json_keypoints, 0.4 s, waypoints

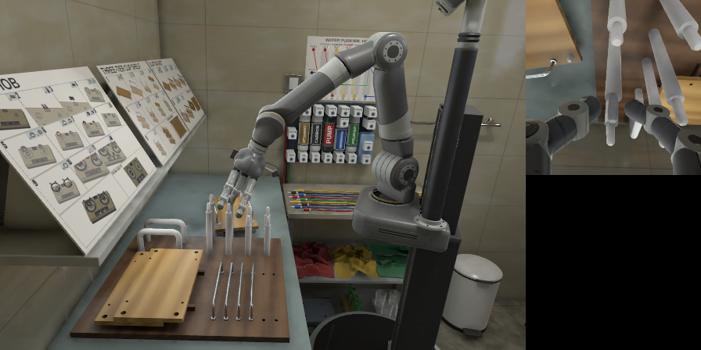R 544 263 188, 40 16 -90, -37 93 0, 23, tips 0 -25 176, 30 125 157, 0 22 178, -30 124 157. Camera 68 1226 647, 34 -88 -33, -93 -37 3
{"arm": {"points": [496.1, 243.7, 296.7, 552.1, 243.1, 188.4, 536.0, 283.3, 188.5], "thumb": [0.0, -24.7, 175.7], "index": [30.3, 125.1, 156.6], "middle": [0.0, 21.9, 178.0], "ring": [-30.3, 124.2, 157.5]}}

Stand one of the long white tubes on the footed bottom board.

{"arm": {"points": [496.0, 243.7, 296.8, 549.5, 249.4, 188.5, 538.5, 276.9, 188.6], "thumb": [0.0, -17.2, 175.7], "index": [30.3, 125.7, 156.6], "middle": [0.0, 14.2, 178.1], "ring": [-30.3, 124.6, 157.3]}}
